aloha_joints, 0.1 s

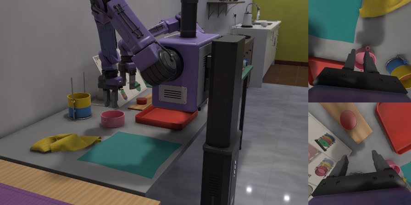R joints 131 55 42 118 -51 -81 13, 443 -241 133, 0 2 -100, -87 49 1, 72. L joints 145 6 40 122 -29 -48 -12, 369 53 125, 0 0 -100, 100 -1 0, 27. Torso joints 733. Base. Camera -354 1262 577, 38 -88 -30, -92 -40 1
[2.534, 0.106, 0.690, 2.129, -0.504, -0.830, -0.218, 0.28, 2.287, 0.960, 0.737, 2.066, -0.895, -1.421, 0.230, 0.77, 0.733, 0.000, 0.000, 0.000]

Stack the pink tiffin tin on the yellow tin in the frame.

[2.498, -0.002, 0.746, 2.071, -0.482, -0.807, -0.162, 0.28, 2.340, 1.146, 0.647, 2.116, -0.981, -1.487, 0.172, 0.81, 0.732, 0.000, 0.000, 0.000]
